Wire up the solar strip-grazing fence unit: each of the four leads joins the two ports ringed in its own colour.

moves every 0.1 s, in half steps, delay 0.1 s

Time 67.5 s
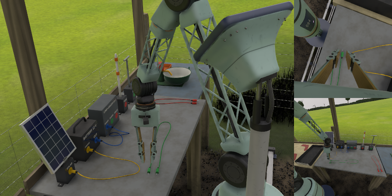C526 R483737576497598481401500514028e528551552

R504544521
R505566526
R507570520
R502556513
R500530504
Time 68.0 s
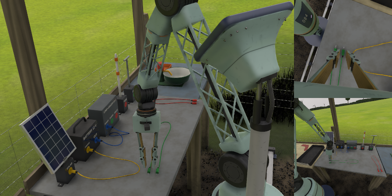C526 R484749580497598481401500514028e520558563

R500508500
hold
hold
R500500500500500500472
hold
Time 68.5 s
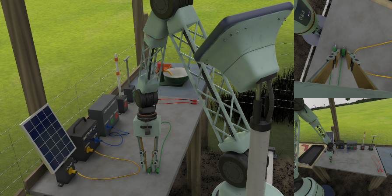C526 R484753581497598481401500514028e517560566

hold
hold
hold
hold
hold
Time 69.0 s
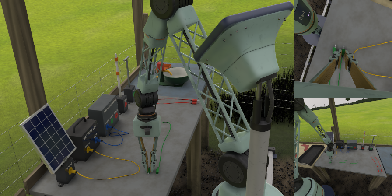C526 R484753581497598481401500514012e517560566

hold
R500490500500506500500
R500476504500516500500
R494454526500530500500
R486438555500544500500
R479442585500552500500
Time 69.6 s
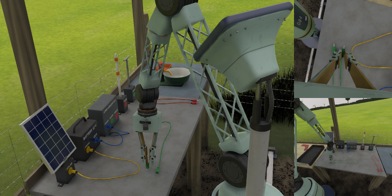C526 R483746585494598482405500530012e522557563

R474458610500554500500
R467474625500554500500
R468482628502554501500
R465488628504556500500
R463492627504556500500
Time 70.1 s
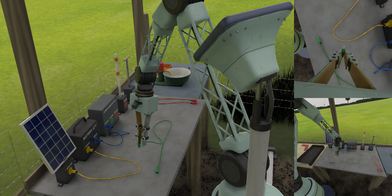C526 R475737614487598485430502572012e528558570

R462498626504556500500
R462500626504554500500
R460504625506554501500
R457508626506556501500
R454514624506556501500
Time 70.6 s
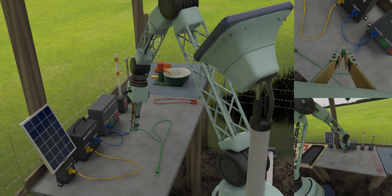C526 R465736647483598493474503596012e524566584

R449518621506554501500
R443524611506554501500
R438526596506550501500
R437522570506542501500
R442516542506532501500
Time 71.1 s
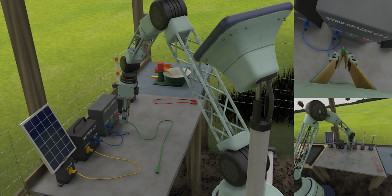C526 R450741675483599501521502598012e515579599

R460508520507520504500
R479504508505508503500
R495500501
hold
hold
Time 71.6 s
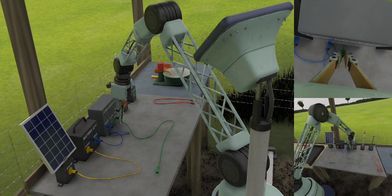C526 R443742680482598506533500595012e510583600

R500500500500502500500
hold
R500500500500500500500
hold
hold
R496500500
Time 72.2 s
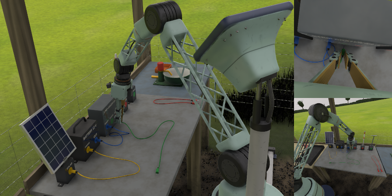C526 R443742680482598506533500594012e510583600

R492500502
R488500504
R487500506
R483500506
R480500507
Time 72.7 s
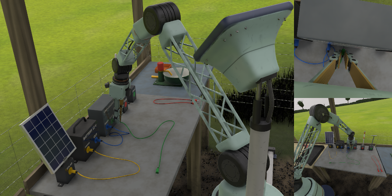C526 R440742680483598506533500594012e508584601

R479502508
R479500508
R479502508
R479502508
hold
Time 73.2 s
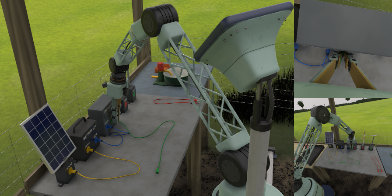C526 R438742681484599505533500594012e506586602

hold
R492500505
R497500501
R500500500
R501500498
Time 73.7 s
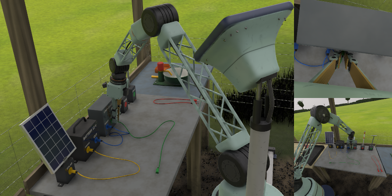C526 R438742681483598506533500594012e506586602

hold
hold
R501500498500500500515
hold
hold
hold
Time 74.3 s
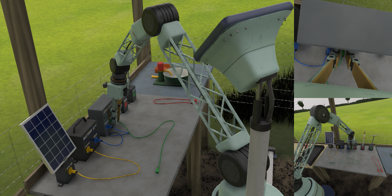C526 R438742681482598507533500594028e507585601

R500496500
R503486499
R514466492500496500500
R532440477500490500500
R548434452500478500500
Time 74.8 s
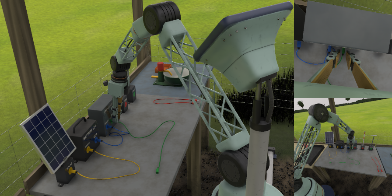C526 R440738680482598506531500595027e509583600

R559448421498462499500
R561472399498452499500
R561484390498446499500
R557492385497446498500
R555498384495446497500
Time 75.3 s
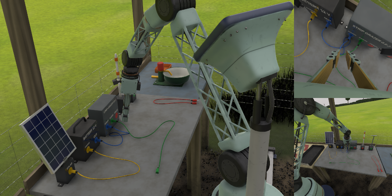C526 R455727657480598501493497600027e522567585

R555500381495444497500
R555502381495444497500
R552506382495446497500
R552506382496446495500
R553508380496444495500
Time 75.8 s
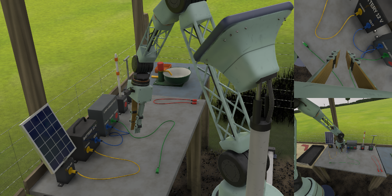C526 R470728626482598492447497585027e530557570

R550510381493444496500
R552514382493444496500
R550516381495444497500
R549516383495446497500
R548518389495448497500
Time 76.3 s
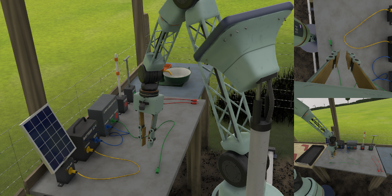C526 R484731594490598486412498548027e535551557

R540522403495454497500
R532524423497464498500
R519522453497476498500
R510514476497486498500
R502508492
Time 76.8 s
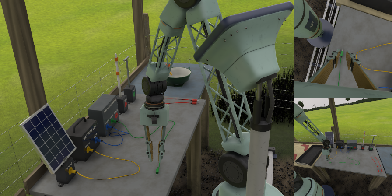C526 R493736575496598483401499517027e535548549

R500504500497498498500
hold
hold
hold
hold
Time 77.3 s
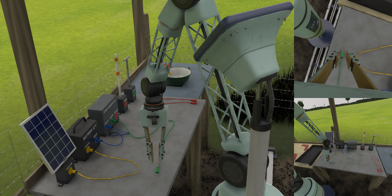C526 R493737574497598482401500515027e534549550

R502520508
R505544519
R504566524
R505570519
R503554511
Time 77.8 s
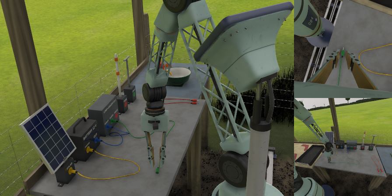C526 R494747578497598481401500515027e528554559

R501530503502500501500
R500510500
hold
hold
R500500500500500500472
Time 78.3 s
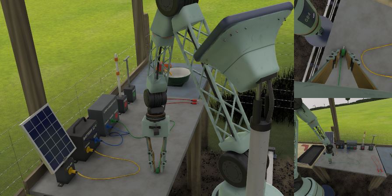C526 R494753579497598481401500515028e522558567

hold
hold
hold
hold
hold
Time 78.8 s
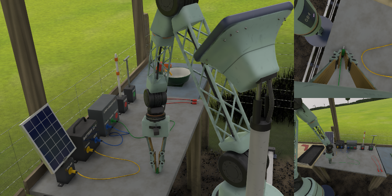C526 R494753579497598481401500515012e522558567

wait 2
R500490500500504500500
R500476504500510500500
R499458532500520500500
R498448569500528500500
R500452605500532500500
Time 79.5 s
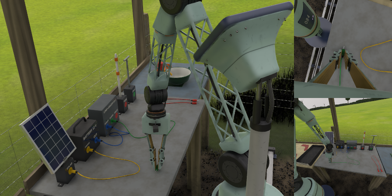C526 R494748582495598482403500523012e527555564

R499466626500534500500
R499478634501534498500
R498484636504534498500
R498488639504534498500
R498488639505534499500
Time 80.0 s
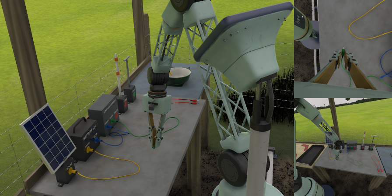C526 R493739613490598482414501551012e535557573

R498492639504534500500
R497494638504536500500
R496496640504536500500
R496496640505534499500
R496498640507534500500
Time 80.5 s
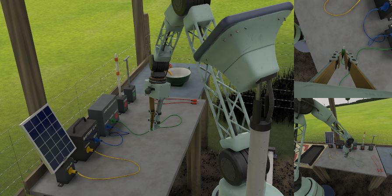C526 R492736650486598485435502576012e537565590

R494500639506536501500
R494502639504536500500
R495502641504536500500
R493504640506534501500
R491506639506534501500
